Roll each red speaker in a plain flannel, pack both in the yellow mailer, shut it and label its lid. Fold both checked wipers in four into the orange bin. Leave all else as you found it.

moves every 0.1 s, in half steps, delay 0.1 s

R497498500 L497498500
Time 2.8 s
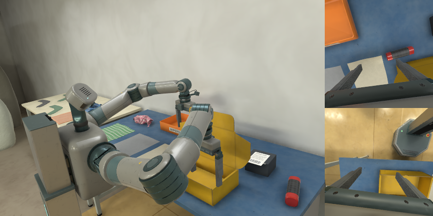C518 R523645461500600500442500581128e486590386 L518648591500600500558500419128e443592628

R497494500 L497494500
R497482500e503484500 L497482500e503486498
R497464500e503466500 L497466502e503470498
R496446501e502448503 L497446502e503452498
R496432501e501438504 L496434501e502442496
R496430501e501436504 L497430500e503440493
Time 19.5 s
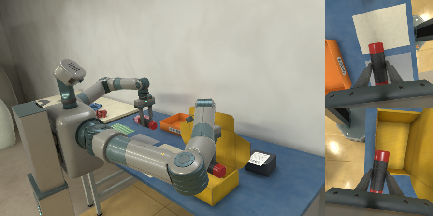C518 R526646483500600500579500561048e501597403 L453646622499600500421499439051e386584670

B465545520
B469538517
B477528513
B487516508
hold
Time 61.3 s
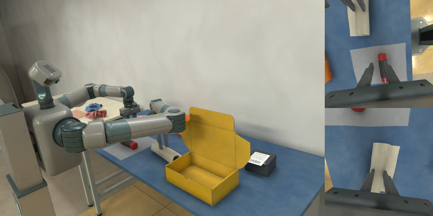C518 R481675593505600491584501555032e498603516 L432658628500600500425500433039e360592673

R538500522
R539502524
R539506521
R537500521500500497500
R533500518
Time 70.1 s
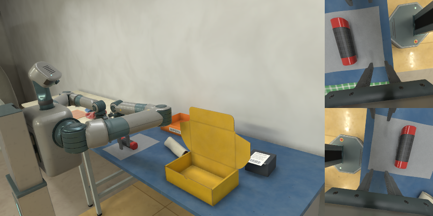C518 R418673601500600500575500567042e483606546 L382679634500600500425500433042e313604682

R474552491
R485534493
hold
R498504497
hold
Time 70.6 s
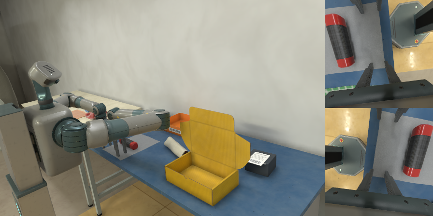C518 R413683599500600500575500567042e481612549 L382683634500600500425500433042e313606682

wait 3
L502498496
R500498497 L504498495
hold
hold
R500500497
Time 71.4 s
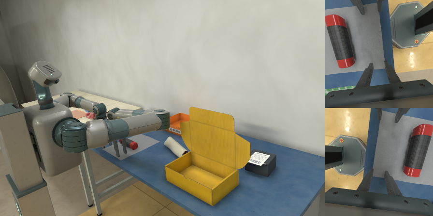C518 R413683599500600500575500567042e481612549 L382683634500600500426500433042e313606682

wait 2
R502504499 L500502500
R502508499 L502508499
R503516500 L502518499
R503522500 L502522499
R503522500 L502522499
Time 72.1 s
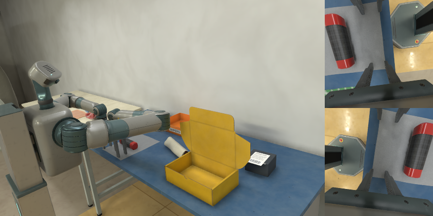C518 R413685599500600500574500567042e481613548 L383685634500600500426500433042e313606682

R503516500 L502516499
R502508499
L500502500
R502502499 L503502500500500500497
R503502500500500500493 L504502502500500500493
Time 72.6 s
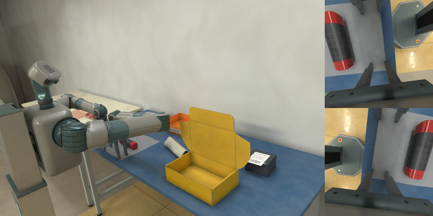C518 R414687600500600500575500567042e481615548 L383687634500600500425500433042e314608682

R504502502
R506502501500500500494 L504502502500500500494
R507502503 L505502504
R506502501500500500494 L505502504500500500493
R507502503 L505502504
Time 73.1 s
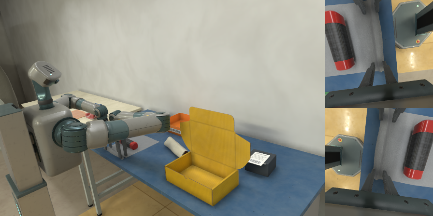C518 R415687600500600500575500567023e481615548 L384687635500600500426500433023e314608682

R506502501500500500494 L505502504500500500495
R507502503 L507502503
R506502501500500500494 L507502503500500500493
R507502503
R506502501500500500496 L504502502500500500497
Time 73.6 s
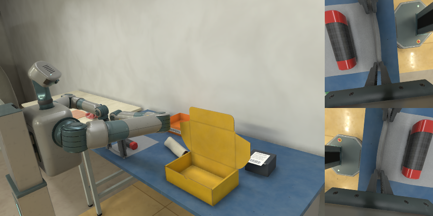C518 R416687601500600500574500567011e481615548 L385687636500600500426500433011e314608682

R507502503 L505502504
R507502503 L505502504
hold
hold
hold
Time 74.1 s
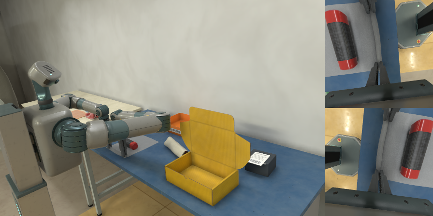C518 R416687602500600500574500567006e481615547 L386687637500600499426500433007e315608682

L502502499502500499495
hold
hold
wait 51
R502494499 L502492499
R504484499 L503482500
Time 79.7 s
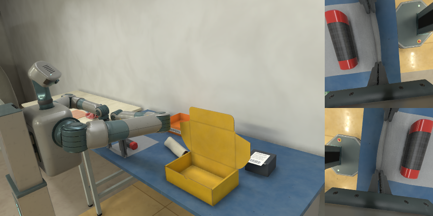C518 R417687602500600500574500567006e481615547 L386687637501600500425500433002e315608682

R508470504500500500495 L506466501498500501500
R509456506 L507454503
R513452508 L511450505
R514452510498500501500 L513450508
R519454513 L518454512500500503500
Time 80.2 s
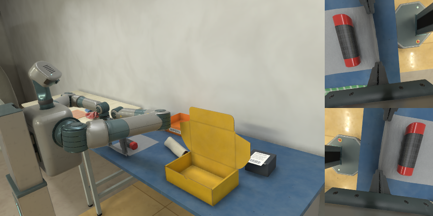C518 R418682603500600500574500567002e482611547 L387681638500600499426500433002e315605682

R522454517 L522454517
R526458519498500501500 L526458519498500504500
R527462520497500502500 L528462522
R529468524 L529468524
R533472526498500504500 L533472526498500501500
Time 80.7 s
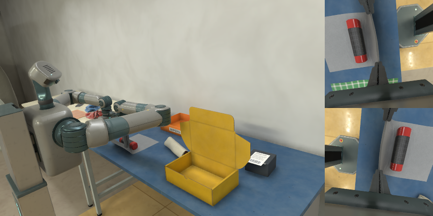C518 R422673607499600498574502567002e483606548 L391673641498600498426497433002e318601682

R534480527498500504500 L534480527498500504500
R537486528498500504500 L538486529498500504500
R538494529498500504500 L538494529496500505500e532492500
R538500529498500504500 L539500531
R536506531498500504500 L536504531498500504500
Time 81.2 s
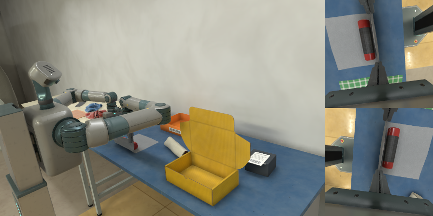C518 R429669613496600496574506567002e483604548 L398669648496600496426494433002e322599682

R537510528498500504500 L536508531498500504500
R535510529497500502500 L536510531498500504500
R538510529497500502500 L538510529
R536506531 L538508529498500501500
R538504529 L538504529
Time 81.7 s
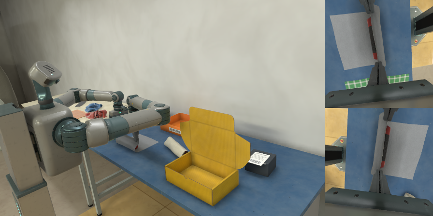C518 R437671620493600493574509566002e482605549 L405671654493600494426491434002e328599682

R539502531 L539502531
R539500531 L539500531
R542500534 L543500533
R543502536 L543502536
R540504533 L540504533
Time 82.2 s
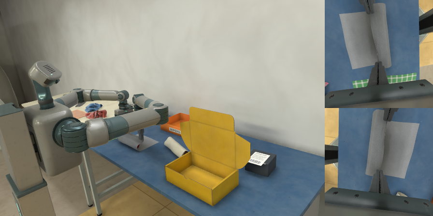C518 R444672626493599493574510566002e480605552 L413672661493599493426490434002e334600681

R534508527 L534508527
R523514515 L522514517e525504494
R511522505 L512522506
R502526499 L503526500
R498526497 L498524497500500500500
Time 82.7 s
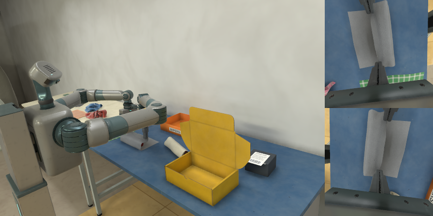C518 R450674632493599493574510566002e477606554 L419674667493599493426490434002e340601680

R498518497 L498518497
hold
hold
hold
hold
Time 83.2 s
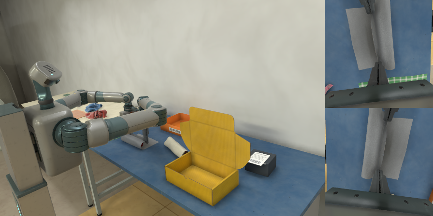C518 R450678632493600493574510566002e477608554 L419678667493599493426490434002e340603680

hold
hold
hold
hold
hold
